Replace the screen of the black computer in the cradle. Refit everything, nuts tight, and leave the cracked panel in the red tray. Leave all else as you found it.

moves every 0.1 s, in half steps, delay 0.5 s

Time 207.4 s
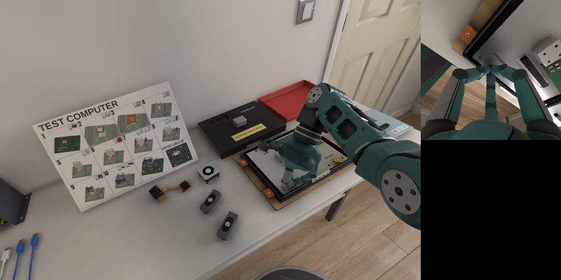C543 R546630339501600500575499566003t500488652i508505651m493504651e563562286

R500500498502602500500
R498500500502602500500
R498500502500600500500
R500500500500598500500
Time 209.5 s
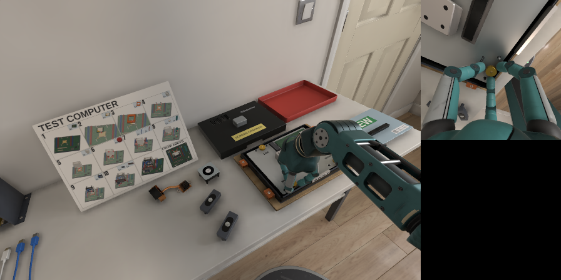C543 R546632339500600500545500411027t500479653i519511653m481511652e567560260

Rt500517491i477487486m520488487
Rm519489488
Ri478487486
hold
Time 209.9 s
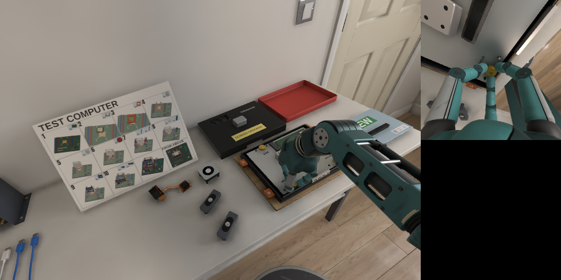C543 R546632339500600500545500411018t500483653i515509653m484509653e567560260

hold
R500498500
R500496500
R500496500
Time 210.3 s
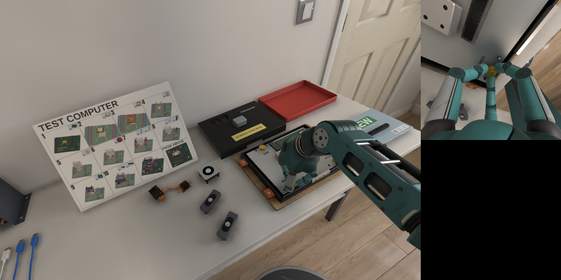C543 R546632339500600500545500411015t500485652i514508653m486508652e567560260

R500494500
R500492500
R500490500
R500484500
R500480500
R500486500
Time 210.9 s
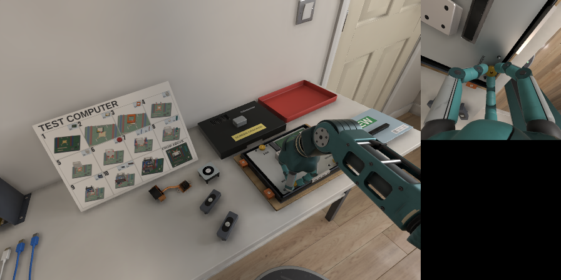C543 R546632339500600500545500411015t500485652i514508653m486508652e567560260

hold
hold
hold
R495484495500498500500
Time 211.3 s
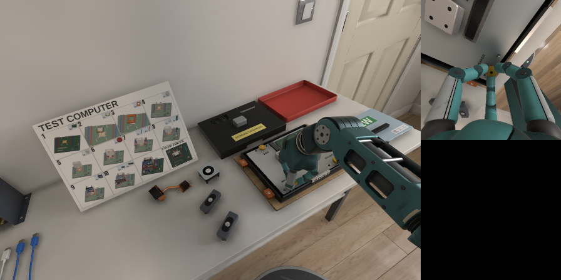C543 R546629339500600500545500411015t500485652i514508653m486508652e567560259

R485470486500492500500
R467476472500480500500i478486486m519491489
R452492459500470500500
R443500451500466500500m519491489
R442502448500464500500t500516491i477486484m520490488
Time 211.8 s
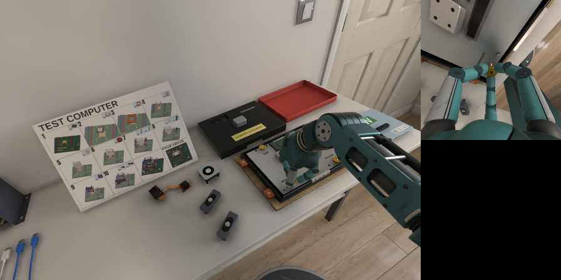C543 R546628338500600500545500411015t500485652i514508653m486508652e567560259

R442502448500464502500t500519489i474484481m523488485
R443506451498466502500t500521488i472483479m525487483
R447520454498468502500i470482478m526486482
R454540459500472502500i470482478m526487482
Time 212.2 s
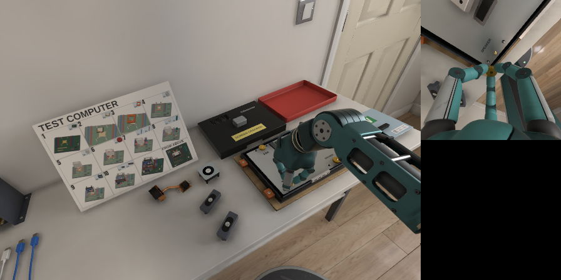C543 R539623333500600500556500417015t500485652i514508653m486508652e570559256

R471558475500484502500i470482478m526487482
R490568492i471482478m526487482
R498554500i471482478m526487482
R502532500500500500500t501521488i471482478m526487482
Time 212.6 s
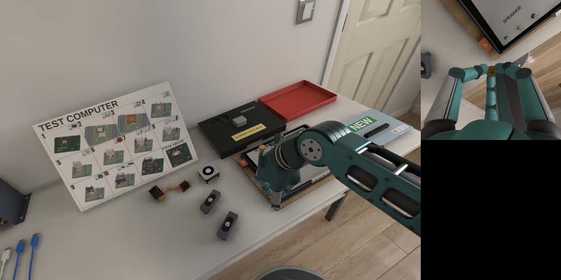C543 R527624322500600500575500434015t500486652i514508653m486508651e578558257

R500514500t501519490i473483481m523489485
Rt501516491i478486485m520491488
Rt501518490i475484483m523489486
Rt501520488i473483480m525488483
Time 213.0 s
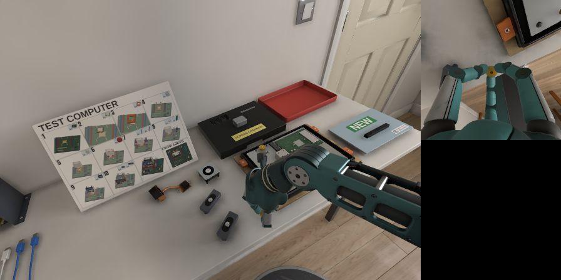C543 R521635317500600500583500445014t500486652i514508653m487508651e579559261

Rt501516491i478486485m521490487
R500504500t500506497i492495496m507496496
Rt500499500i500500501m499500500
R500502500t500499500i501501500
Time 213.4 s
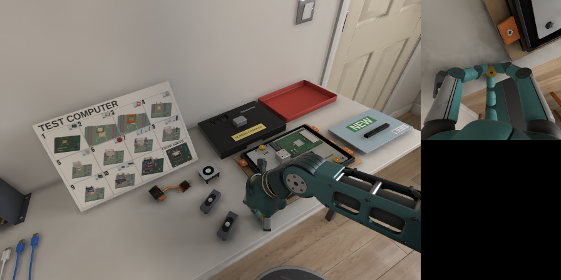C543 R521639317500600500583500445014t500485652i514508652m486508651e578559262

Rt500498500i502501500m499501500
R502498500t500498500i502501500m499501500
R502490500t500496500i503502500m497502500
R500480500i503502500
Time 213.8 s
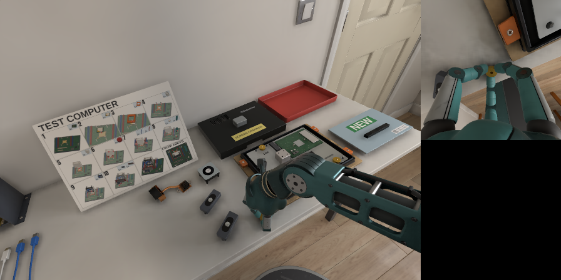C543 R521639317500600500583500445015t500485652i514508652m486508651e578559262

R500476500i502501500m499501500
R500484498t500498500
Rm499500500
Rt500499501
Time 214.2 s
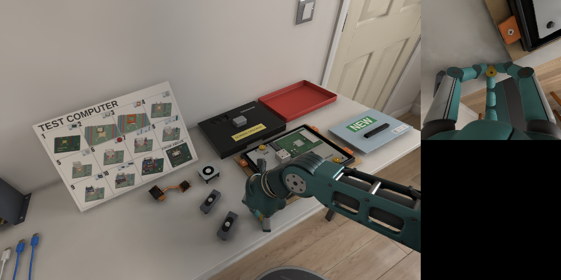C543 R521639317500600500583500445020t500482652i516509652m484509652e578559262

R500500502m499501501
R500496502t500501501i499499501m501499501
R500476500t500507500i494496501m506496501
R503456503500502500500i495497500m505497500
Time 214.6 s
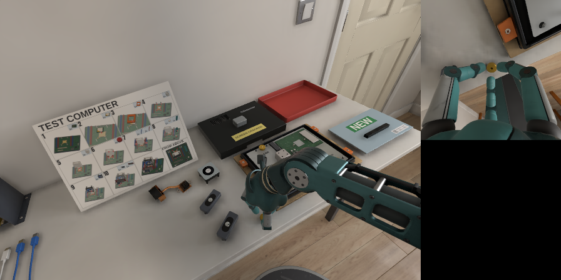C543 R521635317500600500583500445026t500479652i519511652m482510652e579559261

R520446519500512500500t500511495i487492493m513492493
R540452540500522500500t500502500i497499500m503498500
R557472556500530500500t500503501i498499501m502499501
R566492562500536500500t500500502m499500503
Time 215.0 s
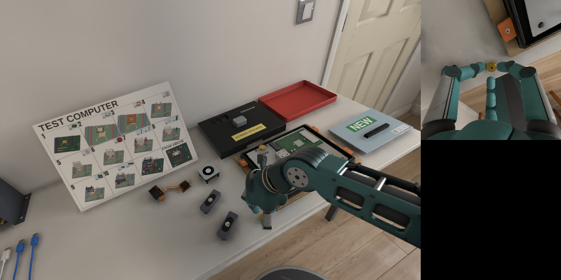C543 R521634317500600500583500445026t500479653i518511653m482511653e579559261

R570500562500538498500t500507496i490494494m510494494
R571502559500538498500t500521487i474485480m527484480
R576502554500540498500t500504498i495497497m505497497
R580502548500540498500t500505499i493496497m507496496
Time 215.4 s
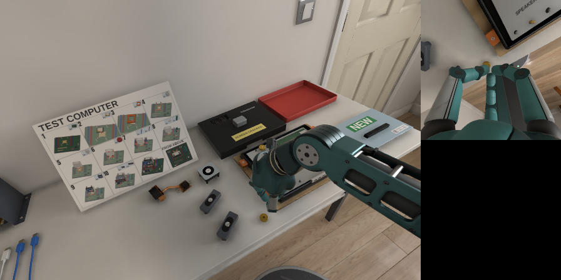C543 R526624322500600500577500436007t500487651i510506651m490506651e578558258

R580502544500538498500t500498501i501501501m499500500
R581502542500538498500
R581502542500538498500
R579502542500538498500t500504499i496497498m505497498
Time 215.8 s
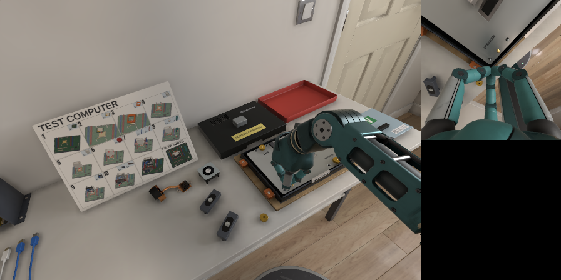C543 R541624335499600500556500417000t500493649i506503649m494503650e570559257

R579500542500538498500t500511494i486492491m514492491
R579500542500538498500t500518489i478487483m523487483
R581502540500538498500t500512493i485491489m516491489
R575504539500536498500t500504498i494496496m507496496
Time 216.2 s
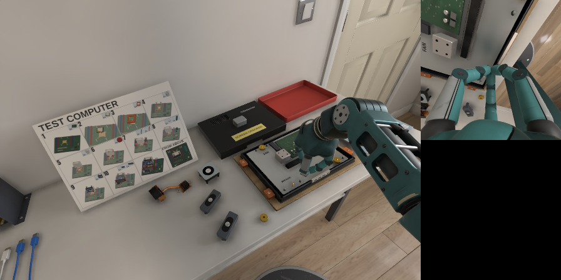C543 R558624344499600500531500405002t500490651i508504651m493504651e563560261

R553516528500526498500t500498501i502501501m499501501
R530528515500516498500
R511522505t500499500
R503508503t500502499i497498498m503498498
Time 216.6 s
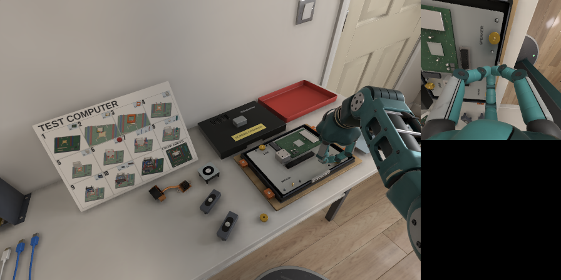C543 R575624353499600500503500400000t500493650i506503650m494503650e561562270

Rt500508496i490494494m510494493
Rt500513493i484491489m517490488
R500502500t500509495i488493492m513493492
R500512500t500502499i497498498m504498498
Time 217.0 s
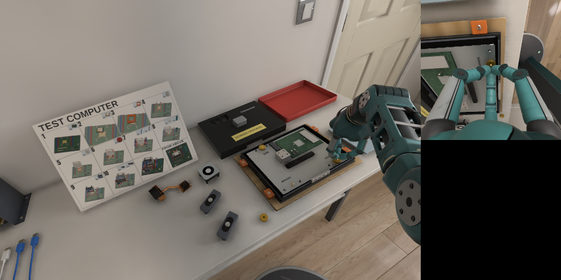C543 R585628358500600500486500401002t500491651i508505651m493504651e563562278

R500522498500494500500t500498501i502501501m499501501
R500518498500466502500
R499510496498436502500t500500499i498499498m502499498
R498510498498414500500t500507496i489494493m511494493
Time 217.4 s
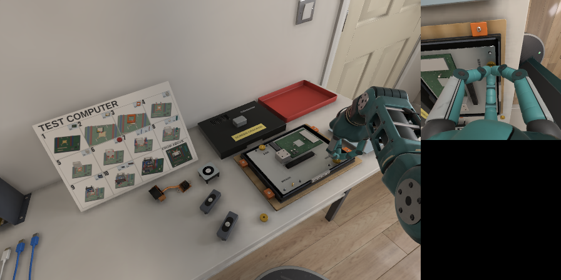C543 R585628358500600500486500401000t500493650i506504650m494503650e563562278

R498510498498398500500t500515492i481489486m519489486
R498508498500388502500t500522486i473484477m527484476
R499508496498382502500t500523484i471483474m529483473
R501508496498382502500t500522485i473484476m528484475
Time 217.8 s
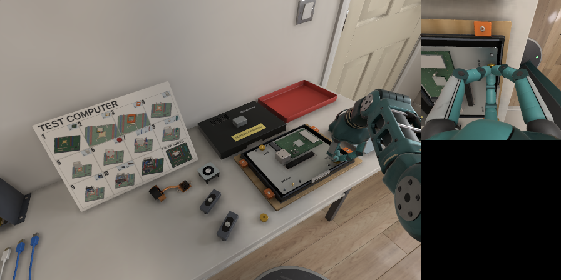C543 R585630358500600500502500400000t500492650i508504650m493504650e563562279

R503508497498382500500t500521486i474485477m527484476
R502508498498384500500
R502508498498384500500
R502502500498400502500
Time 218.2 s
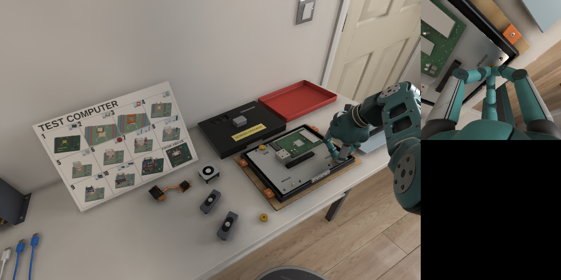C543 R585631359500600501568500427000t500494649i505503649m494503649e567562286

R502490500498442502500t500521487i474485478
R502484500498498500500m527484477
R502486500500558500500t500520487m527485478
R500494498500596500500t500519488i476486481m525486480
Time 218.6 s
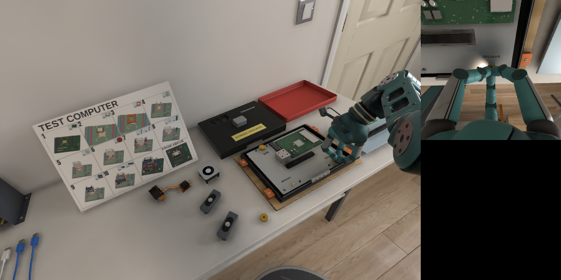C543 R585631358501600501600499502000t500494649i505503649m494503649e573559299

R499498496500612500500t500517489i478487483m523487482
R498500498500614500500t500515491i480488485m521488484
R498500500500616500500t500514492i481489487m519489486
R500500500500616500500t500512493i484491488m517490488
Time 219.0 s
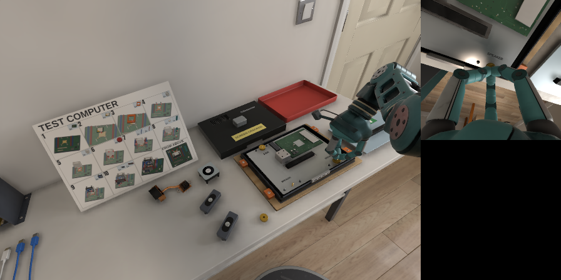C543 R585629358500600500596500528000t500494649i506503649m495503649e575557305

R500500500500614498500t500505497i491495494m509495494
R498500500502610498500t500495503i505503503m495503503
R498500500502602498500t500495502
R498502500500592500500
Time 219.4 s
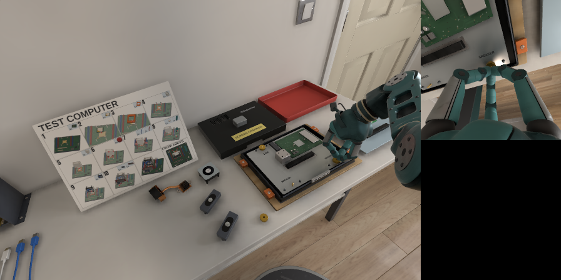C543 R585628358500600499587500450000t500493650i506503649m494503650e571560293

R500508502502562500500
R500520502
R498522500500482500500i499500500
R498512498498444500500t500501501m501500500
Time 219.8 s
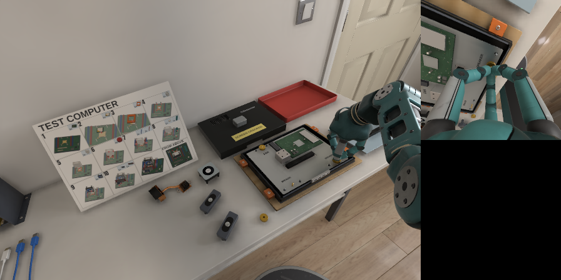C543 R585628358500600499523499403002t500490652i508505651m492505651e565562282

R498512500498420500500t500501500
R498512502498402502500t500501500m502499499
R498512502500390502500
R498512502500382502500t500501500i501500502
